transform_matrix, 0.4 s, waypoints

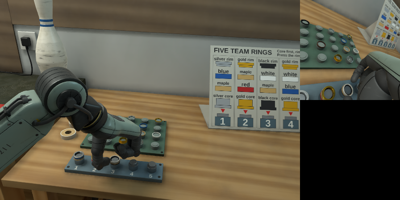R 336 -348 32, 0 1 -100, 64 -77 -1, 21, tips 22 28 129, 23 83 131, 8 53 87, -13 49 78. Camera -110 -392 414, 90 -7 -42, -6 -100 4
matrix: 0.766 0.643 -0.004 0.336 0.643 -0.766 0.006 -0.348 0.001 -0.008 -1.000 0.032; gripper: 0.021; thumb: 0.022 0.028 0.129; index: 0.023 0.083 0.131; middle: 0.008 0.053 0.087; ring: -0.013 0.049 0.078

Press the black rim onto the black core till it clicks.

matrix: 0.766 0.643 -0.004 0.337 0.643 -0.766 0.006 -0.347 0.000 -0.007 -1.000 0.036; gripper: 0.019; thumb: 0.022 0.030 0.128; index: 0.022 0.084 0.131; middle: 0.008 0.053 0.089; ring: -0.013 0.049 0.080
